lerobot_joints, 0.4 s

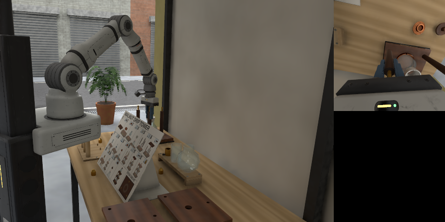R joints -3 50 94 -1 36 -166, 639 25 895, 0 -1 -100, 19 98 -1, 23. Torso joints 599. Base. Camera -591 -984 1293, 79 57 -22, 59 -81 3
{"j1.pos": -2.6, "j2.pos": 50.3, "j3.pos": 93.7, "j4.pos": -0.8, "j5.pos": 36.0, "j6.pos": -166.0, "grip.pos": 21, "t1.pos": 599.0, "forward.pos": 0.0, "left.pos": 0.0, "turn_left.pos": 0.0}

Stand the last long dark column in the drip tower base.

{"j1.pos": -2.5, "j2.pos": 51.5, "j3.pos": 92.6, "j4.pos": -0.8, "j5.pos": 35.9, "j6.pos": -166.1, "grip.pos": 16, "t1.pos": 599.1, "forward.pos": 0.2, "left.pos": 0.0, "turn_left.pos": 0.0}
